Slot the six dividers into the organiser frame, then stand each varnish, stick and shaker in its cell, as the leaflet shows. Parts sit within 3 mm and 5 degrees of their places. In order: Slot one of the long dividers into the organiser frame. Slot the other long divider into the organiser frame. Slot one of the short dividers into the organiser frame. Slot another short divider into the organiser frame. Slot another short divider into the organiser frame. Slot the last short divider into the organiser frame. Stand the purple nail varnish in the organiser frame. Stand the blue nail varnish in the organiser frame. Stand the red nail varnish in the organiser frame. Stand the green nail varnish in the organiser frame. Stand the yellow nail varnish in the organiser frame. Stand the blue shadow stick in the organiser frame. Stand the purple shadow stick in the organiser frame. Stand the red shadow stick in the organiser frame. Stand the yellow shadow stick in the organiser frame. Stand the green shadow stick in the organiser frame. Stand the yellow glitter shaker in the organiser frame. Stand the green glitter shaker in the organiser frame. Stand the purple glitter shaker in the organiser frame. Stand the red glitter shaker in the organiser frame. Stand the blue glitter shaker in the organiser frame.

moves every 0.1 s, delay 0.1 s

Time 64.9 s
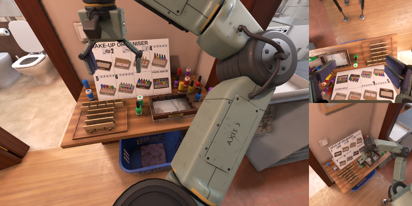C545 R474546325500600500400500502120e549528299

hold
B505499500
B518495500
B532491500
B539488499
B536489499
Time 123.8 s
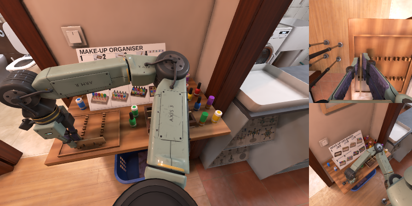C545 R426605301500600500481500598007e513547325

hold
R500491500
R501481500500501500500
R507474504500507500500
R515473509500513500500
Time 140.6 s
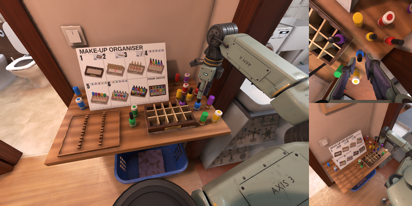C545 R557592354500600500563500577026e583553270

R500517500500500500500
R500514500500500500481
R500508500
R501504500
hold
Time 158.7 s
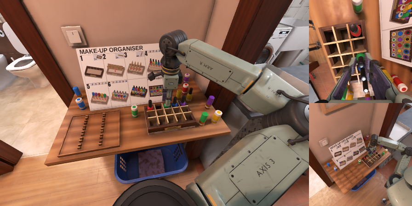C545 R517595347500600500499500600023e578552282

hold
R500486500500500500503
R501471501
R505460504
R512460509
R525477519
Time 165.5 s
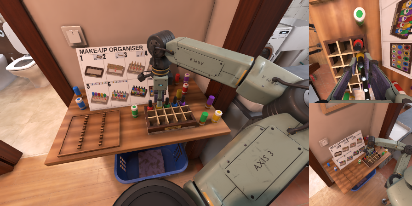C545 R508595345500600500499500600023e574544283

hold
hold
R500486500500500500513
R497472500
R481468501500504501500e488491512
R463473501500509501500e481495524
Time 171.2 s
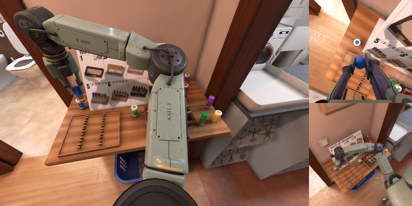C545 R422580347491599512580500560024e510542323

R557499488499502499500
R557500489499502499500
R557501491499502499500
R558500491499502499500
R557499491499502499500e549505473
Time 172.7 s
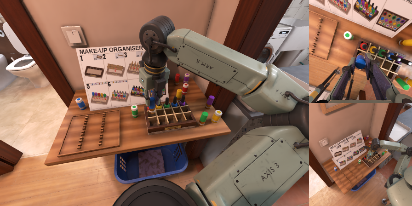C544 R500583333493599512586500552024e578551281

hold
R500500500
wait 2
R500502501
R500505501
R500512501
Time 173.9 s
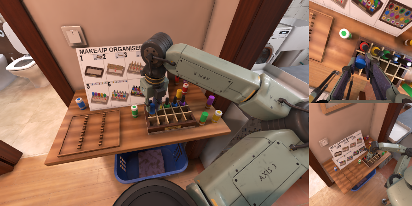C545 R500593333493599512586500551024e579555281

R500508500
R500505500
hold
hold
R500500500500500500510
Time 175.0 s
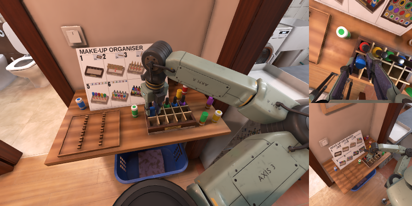C545 R500597333493599512586500551031e580557281

R500470500
R500456500500498500500
R503452501499496499500
R513460505497490498500
R525474509496485497500e498490497
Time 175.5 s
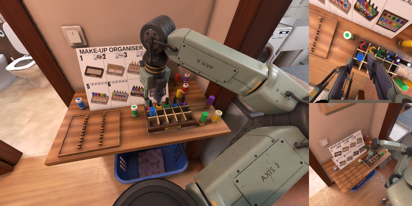C545 R501580333493599511584500554037e577549281

R534490512495482496500e502491490
R539502513495481495500e503489485
R542508514496481495500e504497489
R541509514497482495500e504498490
R540510514497482495500e502496491
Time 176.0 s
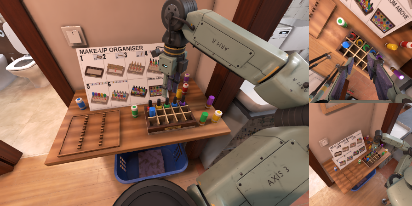C545 R519575339498600501563500578037e578545277

R541509514497482494500
R541509514498482494500e502499495
R541510515498482494500e501494493
R540509514499482494500e501498496
R540509514499482493500
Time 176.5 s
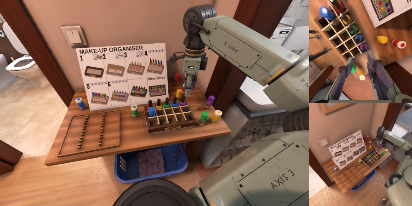C545 R541580347508600497533501594037e579544274

R541510515500481493500
R540510515500481493500
R541510515500482493500
R540511515501482493500
R532513512501484494500
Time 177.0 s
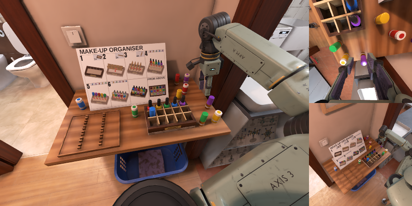C545 R563585355520598500499501600037e581548273

R524516509501487496500
R513514506501493498500
R504509502
R500505500
hold
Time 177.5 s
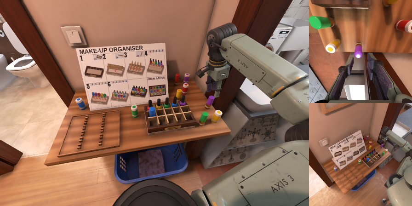C545 R573592358525597505481500598037e583552271

hold
hold
R499502496
R499505493
R500512494
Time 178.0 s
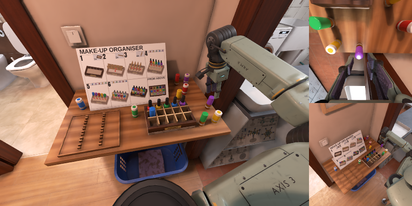C545 R573593357525597505481500598037e583552270

R500518498
R500520500
R500515500500500500479
R500509500
R500504500
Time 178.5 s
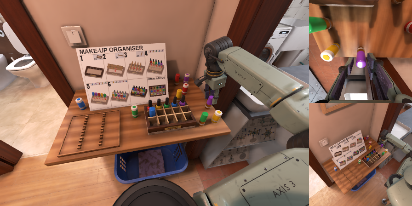C545 R573601356525597505481500598035e585556268

hold
hold
hold
hold
R499491498500504500500
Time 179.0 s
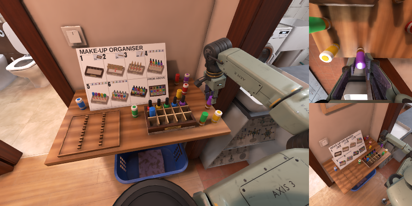C545 R573602356525597505481500598024e585556268

R498483495500510500500
R497480491500515500500
R495484488500517500500
R494485486500518500500e494478495
R492486484499519500500e492474494
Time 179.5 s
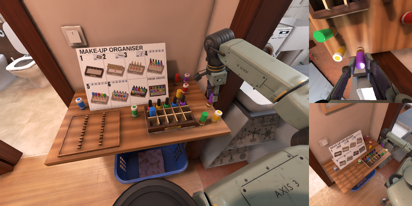C545 R571594352526597500504499600024e584552268

R490487484499519500500
R488489486500519500500
R485490489500519500500
R483491490499519500500
R480492492500519500500
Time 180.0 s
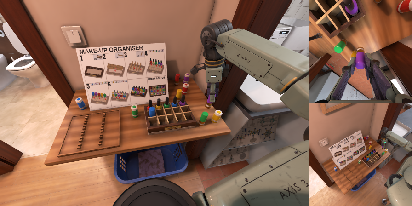C545 R565587345524597490539500592024e581542266

R480494493500519500500
R480494494500519501500
R480494495500519501500
R480494495500518500500e496498508
R479495495499518500500
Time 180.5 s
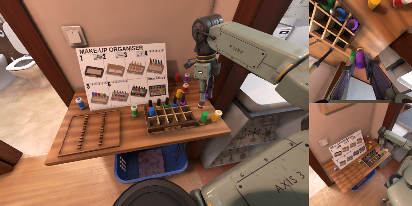C545 R554584341519597483569499573024e577537269

R478496496499519501500
R479495497500519500500
R479495497500519500500
R479496497500519500500
R478496497500519501500
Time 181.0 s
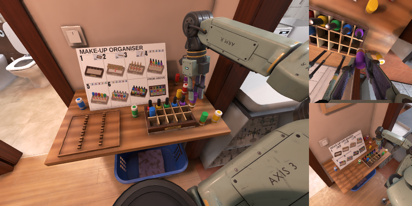C545 R542581339512596477590500544024e574534272

R478496497500519501500e497498504
R478495497500519500500e499503506
R478496497500518500500e502509508
R478497497500519500500e500504506
R479497498500519500500e497498503
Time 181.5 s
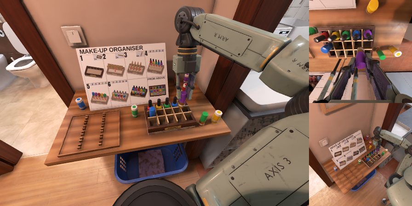C545 R530579338503597475599500511024e572534275

R478497498500519500500e499503505
R478498497500519501500e501505505
R478499497500519501500e501504504
R478500497500519500500e501507505
R478502498500518500500e500505504
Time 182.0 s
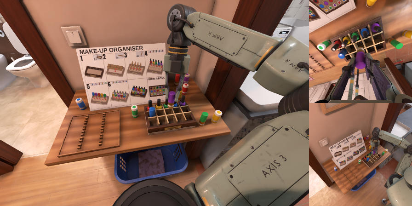C545 R519578336494597475597500475024e572535278

R479505498500519500500e502506504
R483509498500519500500e505511503
R487513499500517501500e506510500
R493513500500511501500
R498509500
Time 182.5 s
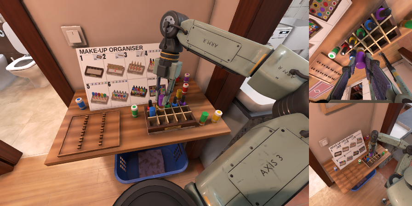C545 R509583336486597478584500445024e573539279

R500505500
hold
hold
hold
R500506499
R500514499
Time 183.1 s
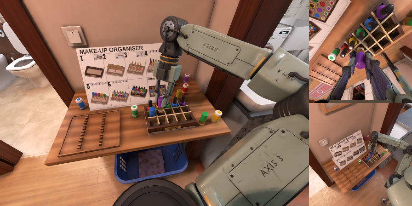C545 R509585336486597479583500444024e574540279

R501520500
R501522500
R500520500
R500516500
R500510500
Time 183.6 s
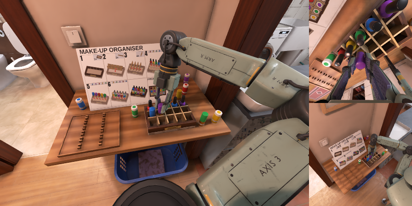C545 R509594335486597478583500444024e576544279

R500505500
hold
hold
R500501500500500500510
R500501500500500500506
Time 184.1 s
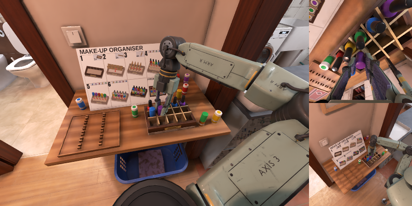C545 R509597335486597479583500444024e576545280

hold
hold
hold
hold
R500486500
R501471502500500500506
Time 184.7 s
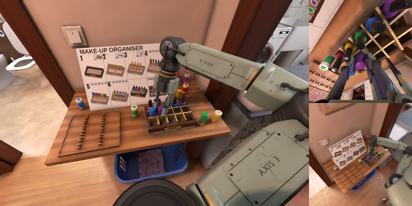C545 R509597335486597479583500444031e576545280

R507464510502501499500
R513468520503503498500
R521481533504504497500
R528495542505504495500
R531503546506505495500
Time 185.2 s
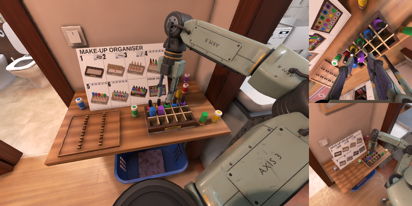C544 R515582344487598483581500441037e573539281

R531505548507505495500
R529505549507505495500
R527505550507505494500
R524506552507505494500
R520506553506505494500
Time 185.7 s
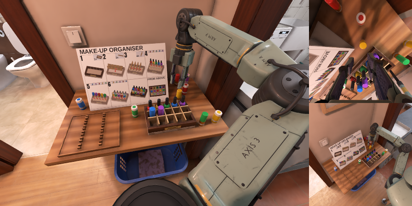C545 R531584369495600494575500434037e567540290

R515506554506505494500
R510506556507505494500
R506507557507505494500
R503508552506505494500
R501511542505504494500
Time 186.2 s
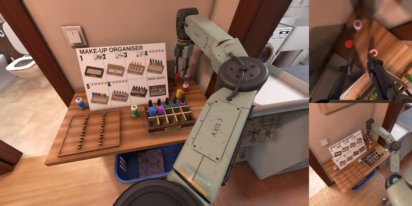C545 R538587398504600504569500427037e551544309

R500513529505502495500
R500513516503501497500
R501510506
R500506501
hold
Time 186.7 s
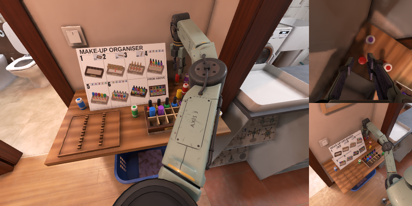C545 R538592411510599508566499425037e539549318

hold
hold
R500502498
R500505495
R501511495
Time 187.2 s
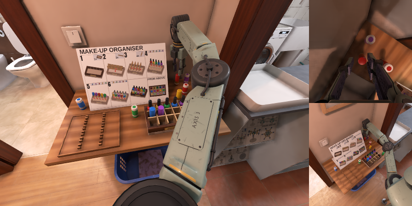C545 R538593411511599509566500425037e541549317

R501517498
R500518500
R500515500500500500479
R500508500
R500503500
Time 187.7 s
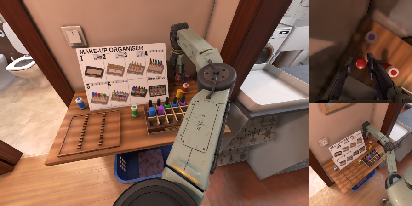C545 R539601410511599509566500425035e545552316

R500501500
hold
hold
hold
hold
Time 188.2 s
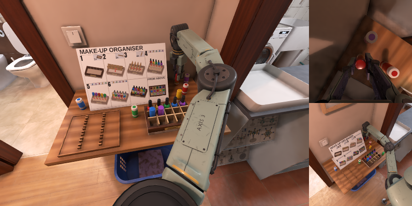C545 R539602410511599509566500425024e546552315

R502487496
R505473491
R510462480500499500500
R513461469
R507464459500499500500
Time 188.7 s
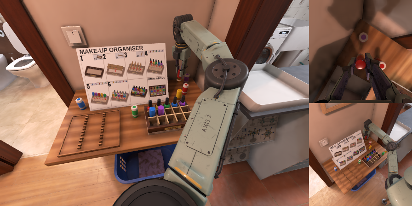C545 R542590404511599509566500425024e548547312

R497470453499498501500e531483464
R489475450499498501500e530491465
R485479450e524490467
R480482448499499500500e521493470
R478484449498498500500e519500475
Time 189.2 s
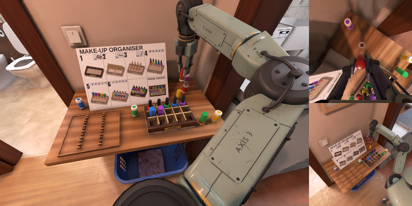C545 R538575378511599511568501427024e564538292

R478486451e515498477
R476486449499499501500
R475490448499498501500
R476498450
R479512455498499500500
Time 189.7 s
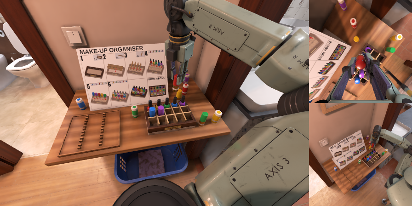C544 R525569351510599511570501429024e572535278

R482525462498499500500
R489531476499499501500
R494531489499499501500
R498523497
R499512499
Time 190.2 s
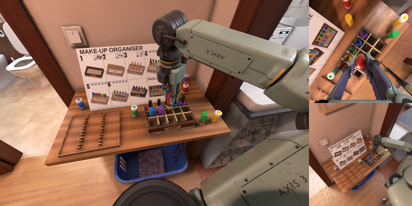C545 R518582337510599510572499430024e577537270

R500505500
hold
R500500500
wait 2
R501502500
R502505500
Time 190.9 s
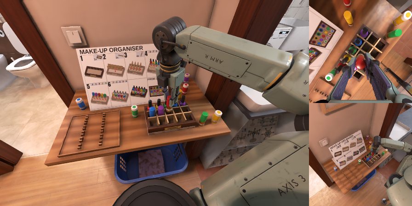C545 R518584337510599510572499430024e577538270

R501512500
R500518501
R500520501
R500518500e504511502
R500515499
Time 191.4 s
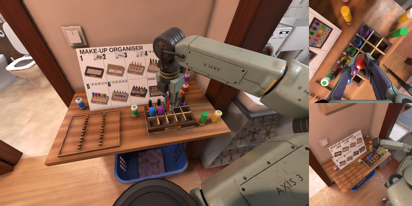C545 R519592337510599509571499430024e578541271

R500512500
R500508500
R500505500
hold
hold
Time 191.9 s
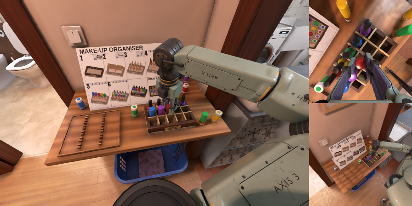C545 R519597337510599510572499430024e580544271

R500501500500500500510
R500501500500500500507
hold
hold
hold
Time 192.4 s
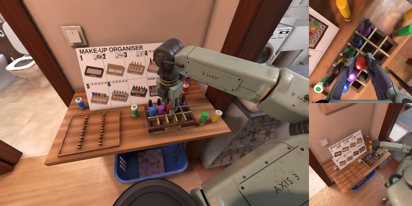C545 R519597337510599510572500430031e580544271

hold
R500487500
R501473501500500500506
R502461504499499501500
R505456510498498502500
R511468524497497503500
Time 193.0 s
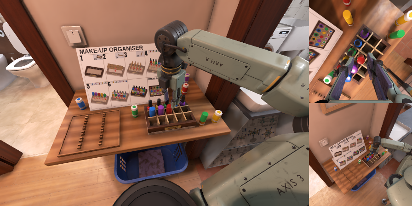C545 R520584339509599509572500431037e578540271

R518485537497497503500
R521504543497497503500
R521516543497497502500
R520523542497497502500
R519526539498498502500
